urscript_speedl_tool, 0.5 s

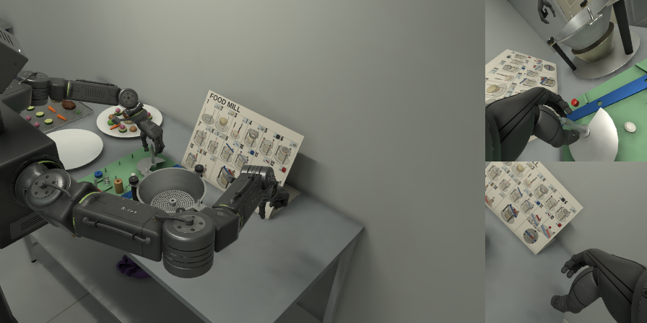R 115 851 907, 0 100 0, 59 0 81, 40, tips 13 13 104, 20 65 105, 5 66 105, -8 34 55, -18 33 50. L -273 966 1316, 0 100 0, -90 0 44, 27, tips 13 -20 105, 20 -60 106, 5 -60 105, -8 -33 56, -18 -33 50. Base. Camera 1063, 3 60 80, 100 -5 0

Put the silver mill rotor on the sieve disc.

speedl(in_tool([0.000, 0.000, 0.000, 0.00, 0.00, 0.00]), a=5) # right
rq_move(128) # right
set_thumb([0.000, 0.000, 0.000]) # right
set_index([0.000, 0.000, 0.000]) # right
set_middle([0.000, 0.000, 0.000]) # right
set_ring([0.000, 0.000, 0.000]) # right
set_little([0.000, 0.000, 0.000]) # right
speedl(in_tool([0.000, 0.000, 0.000, 0.00, 0.00, 0.00]), a=5) # left
rq_move(215) # left
set_thumb([0.000, -0.018, 0.000]) # left
set_index([0.000, 0.018, 0.000]) # left
set_middle([0.000, 0.016, 0.000]) # left
set_ring([0.000, 0.000, 0.000]) # left
set_little([0.000, 0.000, 0.000]) # left
set_base([0.000, 0.000, 0.000])
